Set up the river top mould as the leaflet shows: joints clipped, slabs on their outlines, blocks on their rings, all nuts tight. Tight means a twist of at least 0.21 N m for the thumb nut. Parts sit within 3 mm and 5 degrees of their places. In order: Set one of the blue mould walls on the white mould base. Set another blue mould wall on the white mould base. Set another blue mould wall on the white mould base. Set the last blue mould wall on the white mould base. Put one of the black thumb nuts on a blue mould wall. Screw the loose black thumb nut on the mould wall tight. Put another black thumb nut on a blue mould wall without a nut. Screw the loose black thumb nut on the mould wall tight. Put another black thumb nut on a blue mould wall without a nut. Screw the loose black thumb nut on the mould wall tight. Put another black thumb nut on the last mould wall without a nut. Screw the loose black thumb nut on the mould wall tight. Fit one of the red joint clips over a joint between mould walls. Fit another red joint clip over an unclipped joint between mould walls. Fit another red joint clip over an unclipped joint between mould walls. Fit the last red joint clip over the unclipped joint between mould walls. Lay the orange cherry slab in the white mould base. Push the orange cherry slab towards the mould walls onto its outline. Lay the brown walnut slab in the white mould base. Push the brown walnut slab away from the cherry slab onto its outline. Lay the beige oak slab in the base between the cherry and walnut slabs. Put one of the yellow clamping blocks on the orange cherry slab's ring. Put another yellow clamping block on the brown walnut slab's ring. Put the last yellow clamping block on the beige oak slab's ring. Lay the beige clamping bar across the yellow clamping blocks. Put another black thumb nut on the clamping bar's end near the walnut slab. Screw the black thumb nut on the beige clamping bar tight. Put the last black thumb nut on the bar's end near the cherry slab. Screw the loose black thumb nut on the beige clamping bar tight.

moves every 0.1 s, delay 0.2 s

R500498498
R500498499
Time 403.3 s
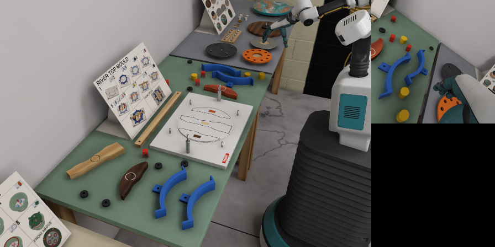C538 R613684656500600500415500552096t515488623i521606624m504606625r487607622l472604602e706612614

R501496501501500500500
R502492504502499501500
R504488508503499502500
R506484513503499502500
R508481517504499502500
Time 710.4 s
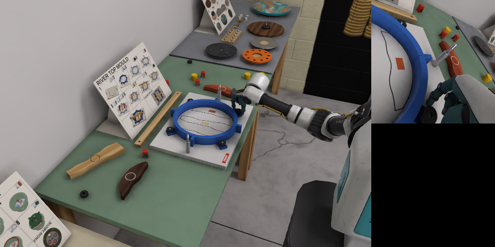C538 R559727571501600500463500593014t502526625i529565626m507545569r490541563l479540556e622687488

Rt508512499i494488497
Rt509512499i492488497
Rt510507500i493491498
Rt511507499i494491497
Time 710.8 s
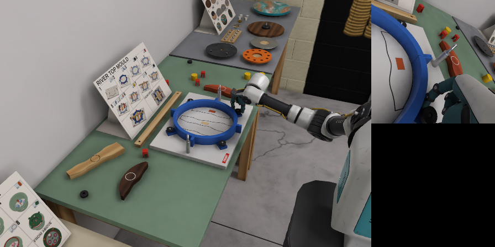C538 R559727571500600500463500593003t501534624i529559626m507545569r490541563l479540556e622687488

Rt512507498i494491496
Rt512508498i493491496
Rt513509497i493491496
Rt513510497i493490496
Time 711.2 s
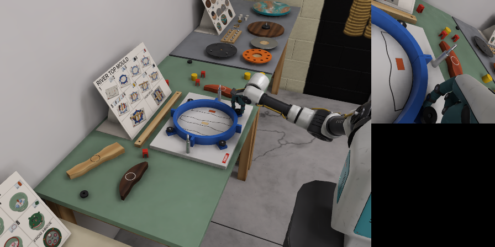C538 R559727571500600500463500593009t505530625i524562626m507545569r490541563l479540556e622687488

Rt512512496i494489496
Rt511513496
hold
Rt503499500i498502500
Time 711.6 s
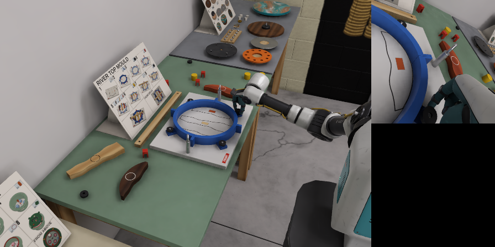C538 R559727571501600500463500593013t514526625i516565626m507545569r490541563l479540556e622687488

Rt502496500i499505500
Rt500496500
Rt494498500i506502500
Rt486503500i513498500
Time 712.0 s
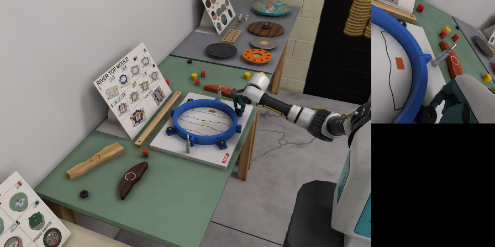C538 R559727571501600500463500593019t517523625i515569626m507545569r490541563l479540556e622687488

Rt483507500i516493500
Rt487509500i511492500
Rt496510499i503491499
Rt506512499i496489498
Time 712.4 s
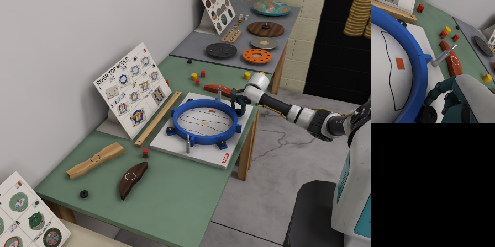C538 R559727571501600500463500593011t499528625i531564626m507545569r490541563l479540556e622687488

Rt510513498i493487496
Rt511507500i493489497
Ri493490497
Rt512507499
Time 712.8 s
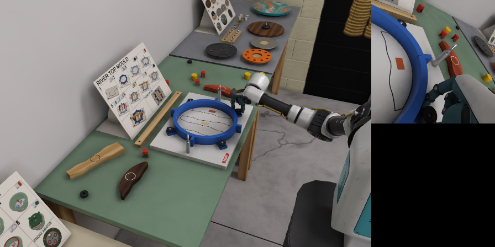C538 R559727571501600500463500593003t501534624i530560626m507545569r490541563l479540556e622687488

Rt512508498i493490496
Rt513508497i492490495
Rt513509497i492489495
Rt513511497i493488496
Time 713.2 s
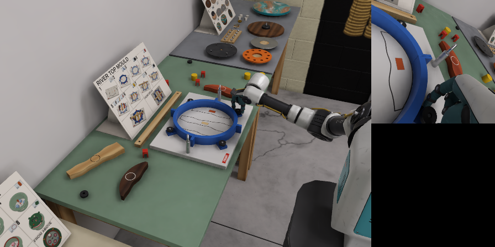C538 R559727571500600500463500593009t505530624i524563626m507545569r490541563l479540556e622687488

Rt512512496
Rt510513496
Rt505499500i499500500
Rt503496500i499503500
